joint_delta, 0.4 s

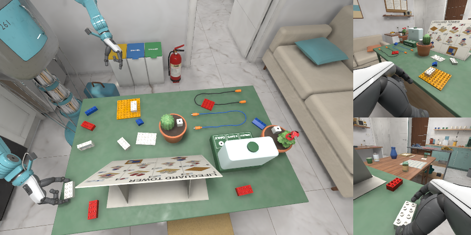R joints 4 27 28 67 33 -32 38, 449 -598 27, 57 23 -79, 41 -91 2, 42, tips 16 8 124, 15 86 126, 6 44 74. L joints 49 38 -73 97 46 -32 65, 476 42 132, -11 -61 -79, -98 18 0, 46, tips 15 -5 124, 15 -89 125, 6 -43 74. Torso joints 472. Base. Camera 905 -634 756, -5 52 -85, 99 12 1

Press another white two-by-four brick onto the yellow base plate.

R509499493479503514492505t500497500i500502500m500500501 L500500500500500500500499t500500500m500500500 B500500500
